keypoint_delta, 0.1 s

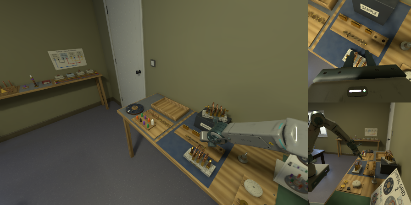R 310 561 470, 10 85 52, 98 1 -21, 33. Base. Camera 728, 0 53 85, 100 0 0

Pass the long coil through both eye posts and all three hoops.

R524515505477498495479498513 B500500500
